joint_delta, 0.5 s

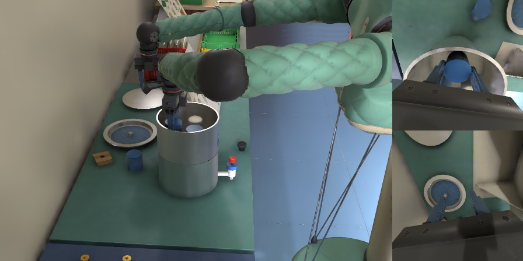R joints 64 45 -68 92 -108 93 129, 843 -287 201, 0 0 -100, -100 -8 0, 57. L joints 99 33 -114 109 90 -69 -111, 715 63 227, 0 0 -100, -9 -100 0, 57. Torso joints 732. Base. Camera 551 1469 1058, 5 -85 -52, -100 -6 0

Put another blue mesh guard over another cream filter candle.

L498499500499498500501510 B500500500
